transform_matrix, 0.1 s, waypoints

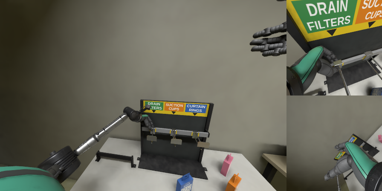R 407 -60 785, 14 99 0, 94 -14 -30, 96, tips 15 -12 123, 21 106 124, 4 106 125, -13 107 122, -28 104 102. L 604 287 296, 19 -49 -85, -93 -37 1, 12, tips 15 -32 124, 23 -58 126, 6 -58 125, -10 -42 56, -22 -42 51. Base. Head 30 16. Camera 84 47 696, 83 48 -28, 50 -86 0
right matrix: 0.301 0.943 0.144 0.407 -0.040 -0.138 0.990 -0.060 0.953 -0.304 -0.004 0.785; gripper: 0.096; thumb: 0.015 -0.012 0.123; index: 0.021 0.106 0.124; middle: 0.004 0.106 0.125; ring: -0.013 0.107 0.122; little: -0.028 0.104 0.102
left matrix: 0.319 -0.929 0.185 0.604 -0.787 -0.369 -0.495 0.287 0.528 0.012 -0.849 0.296; gripper: 0.012; thumb: 0.015 -0.032 0.124; index: 0.023 -0.058 0.126; middle: 0.006 -0.058 0.125; ring: -0.010 -0.042 0.056; little: -0.022 -0.042 0.051
base: 0.000 0.000 0.000
head: 0.528 0.280

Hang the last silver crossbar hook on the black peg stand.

right matrix: 0.302 0.942 0.145 0.407 -0.039 -0.139 0.989 -0.059 0.953 -0.304 -0.005 0.784
left matrix: 0.322 -0.910 0.261 0.604 -0.786 -0.411 -0.462 0.287 0.528 -0.057 -0.848 0.294; gripper: 0.000; thumb: 0.014 -0.031 0.124; ring: -0.010 -0.042 0.057
base: 0.000 0.001 0.000
